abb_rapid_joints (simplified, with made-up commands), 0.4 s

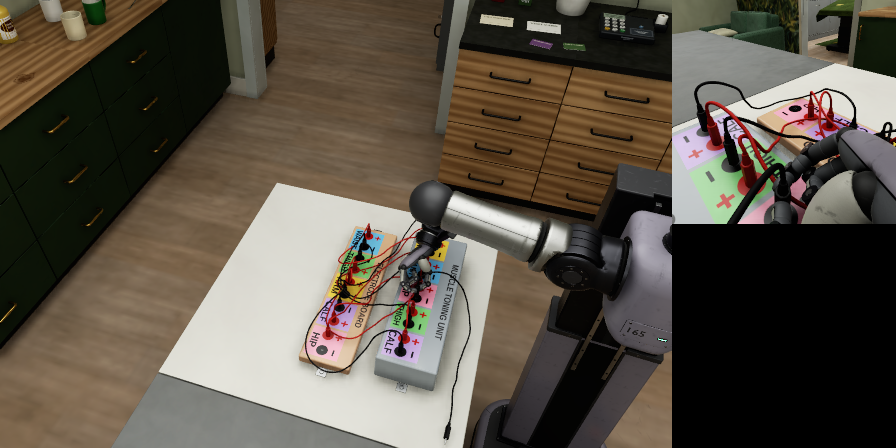R joints -4 99 49 102 -88 101 70, 15 -444 100, 63 45 -64, 53 -85 -7, 0, tips 9 30 90, 16 47 93, 6 38 52, -9 36 47. Torso joints 821. Base. Camera 916 -309 1185, -67 -26 -69, -37 93 1
MoveAbsJ [-4.1,99.3,49.2,101.6,-88.0,100.6,69.9], v10, fine, tool0;
g_MoveTo 0.1;
Set_thumb [9.3,29.9,89.5];
Set_index [15.8,46.8,93.4];
Set_middle [5.5,38.3,52.2];
Set_ring [-8.7,36.0,46.7];
Set_torso [821.4];
Set_base [0.0,0.0,0.0];

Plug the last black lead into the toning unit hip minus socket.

MoveAbsJ [-2.9,94.9,47.4,99.8,-82.9,106.7,65.1], v50, fine, tool0;
g_MoveTo 0.3;
Set_thumb [18.3,55.2,71.6];
Set_index [21.8,22.0,70.3];
Set_middle [5.5,38.3,52.3];
Set_ring [-8.7,36.0,46.6];
Set_base [0.0,-0.1,0.0];
